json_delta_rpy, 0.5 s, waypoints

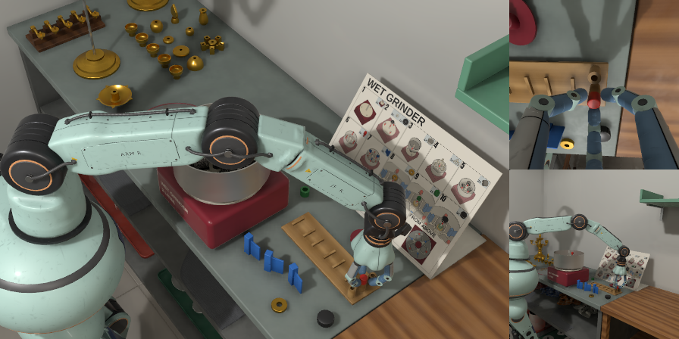R 485 -427 54, -4 6 -100, -53 -85 -3, 22, tips 0 -19 147, 17 9 147, -16 10 146. Base. Camera -258 -1009 1365, 41 55 -73, 80 -60 0

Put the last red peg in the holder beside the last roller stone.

{"arm": {"position": {"x": 0.0, "y": -0.1, "z": 0.1}, "grip": 0.00, "thumb": {"thumb_x": 0.0, "thumb_y": 9.9, "thumb_z": -2.5}, "index": {"index_x": -10.4, "index_y": -5.6, "index_z": -3.4}, "middle": {"middle_x": 9.5, "middle_y": -5.3, "middle_z": -3.4}}, "base": {"forward": 0.0, "left": 0.3, "turn_left": 0.0}}
